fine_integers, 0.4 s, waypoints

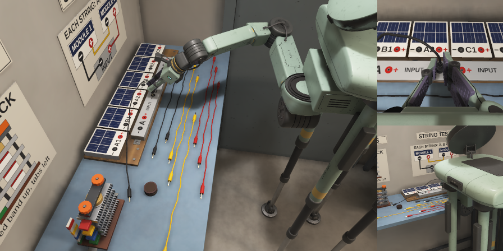R 750 -156 82, 70 -4 -71, -5 -100 0, 11. Camera 499 699 806, 8 -67 -74, -99 -12 -1
75043,-15582,8216,28897,-756,11810,1105

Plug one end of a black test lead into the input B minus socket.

74933,-15596,7456,28937,-762,11710,204
